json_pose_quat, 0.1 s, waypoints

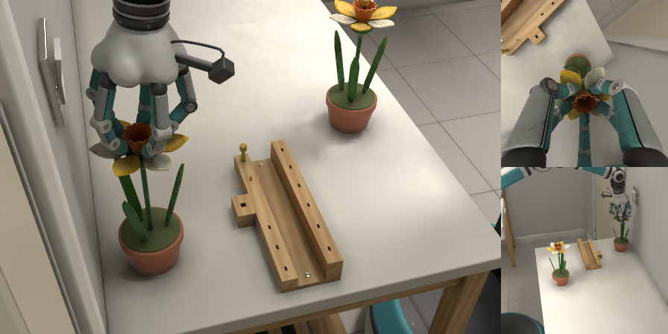R 806 86 238, 15 5 -99, 99 -1 15, 41, tips 0 -29 147, 27 -9 146, 17 23 147, -17 23 147, -27 -9 147. Base. Camera 828 668 704, -20 -71 -68, -96 27 0
{"arm": {"position": [0.806, 0.086, 0.238], "rotation": [0.036, 0.708, 0.702, 0.070], "gripper": 0.041, "thumb": [0.000, -0.029, 0.147], "index": [0.027, -0.009, 0.146], "middle": [0.017, 0.023, 0.147], "ring": [-0.017, 0.023, 0.147], "little": [-0.027, -0.009, 0.147]}, "base": [0.000, 0.000, 0.000]}

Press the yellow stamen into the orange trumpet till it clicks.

{"arm": {"position": [0.806, 0.086, 0.237], "rotation": [0.036, 0.712, 0.697, 0.072], "gripper": 0.045, "thumb": [0.000, -0.030, 0.147], "index": [0.029, -0.009, 0.146], "middle": [0.018, 0.025, 0.147], "ring": [-0.018, 0.024, 0.147], "little": [-0.029, -0.009, 0.147]}}
